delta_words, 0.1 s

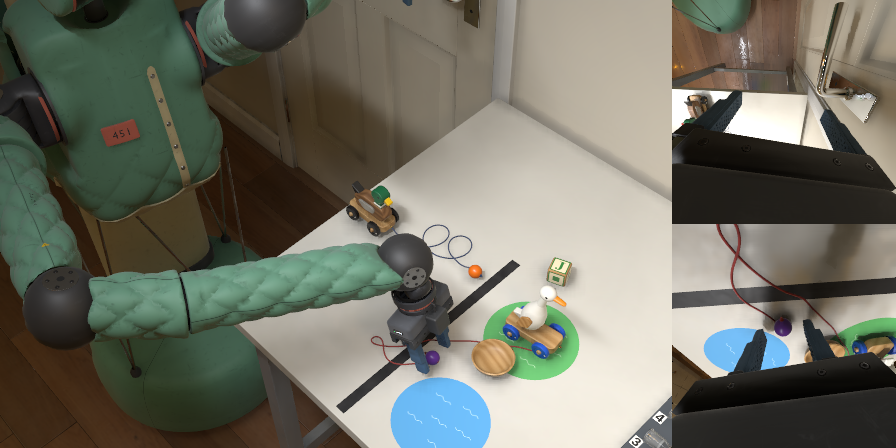R 60 1323 873, 20 97 -16, 62 0 79, 52. L 106 1065 1534, 0 100 0, 85 0 52, 110. Camera 2150, -6 75 66, 100 8 0

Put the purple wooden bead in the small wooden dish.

R down 10 tipaway 0 L right 0 tipaway 0
